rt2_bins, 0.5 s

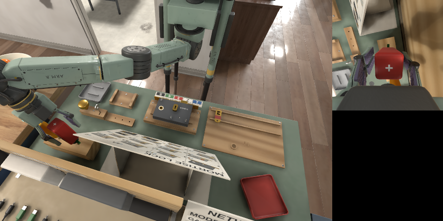R 787 -301 169, 6 29 -96, 98 -21 -1, 70. Base. Camera 931 109 687, -51 -17 -84, -28 96 -2

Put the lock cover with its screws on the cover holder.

0 128 128 143 129 128 100 84 128 128 128
